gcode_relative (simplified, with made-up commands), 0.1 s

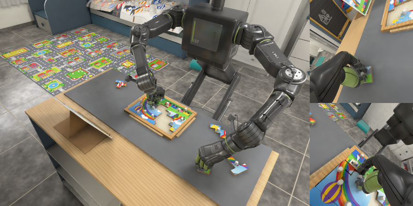R 454 -55 40, 1 0 -100, -98 -20 -1, 23, tips 15 28 124, 24 65 125, 7 65 125, -10 41 66, -21 39 59. L 603 331 34, 1 0 -100, -66 76 -1, 6, tips 15 -34 125, 24 -54 126, 6 -56 126, -10 -40 66, -22 -39 59. Base. Camera 1093 455 732, -60 -47 -65, -63 78 3

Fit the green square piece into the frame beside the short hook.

T1 G91 G1 X0.0 Y0.0 Z0.0 A0.0 B0.0 C0.0 S22.9
T2 G91 G1 X0.0 Y0.0 Z0.0 A0.0 B0.0 C0.0 S0.0
T2 M100 (middle) 0.0 1.1 -0.3
T2 M100 (little) 0.1 0.0 -1.1
